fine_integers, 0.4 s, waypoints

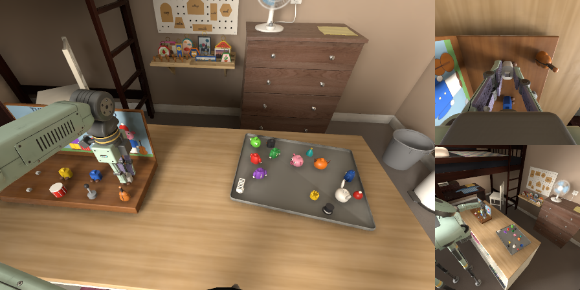R 634 329 853, 0 0 -100, -100 1 0, 21. Base. Head 5 42. Camera 239 7 1353, 74 6 -67, 9 -100 0
63398,32917,85350,-22077,22316,-10,2128,0,0,0,860,7328

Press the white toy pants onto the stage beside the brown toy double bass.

63401,32908,85603,-21980,22449,2,3628,8,23,-1,1011,7342
